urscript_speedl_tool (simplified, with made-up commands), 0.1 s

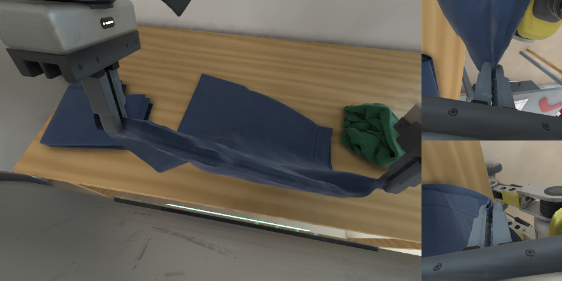R 304 299 78, -5 95 -30, -16 -31 -94, 5. L -122 189 130, -7 93 -37, -15 -38 -91, 4. Base. Head 10 62. Camera 502, 0 88 47, 100 0 0

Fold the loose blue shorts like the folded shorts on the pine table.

right: speedl(in_tool([-0.011, -0.001, 0.002, 0.00, 0.00, 0.00]), a=5)
right: rq_move(249)
left: speedl(in_tool([-0.007, 0.006, -0.005, 0.09, -0.01, -0.01]), a=5)
left: rq_move(244)
set_base([0.000, 0.000, 0.00])
set_head([0.00, 0.00])
